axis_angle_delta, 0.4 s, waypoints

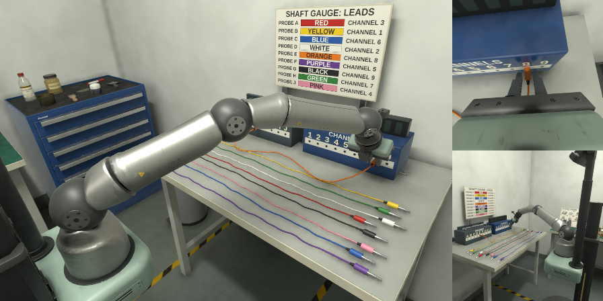R 791 -360 68, 60 0 -80, 0 -100 0, 22. Base. Camera -68 -597 557, 60 64 -47, 70 -71 -7

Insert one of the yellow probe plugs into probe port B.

position: -2.4 2.9 4.4; rotation: 0.01 0.06 1.00 2.4
base: 0.0 0.0 0.0
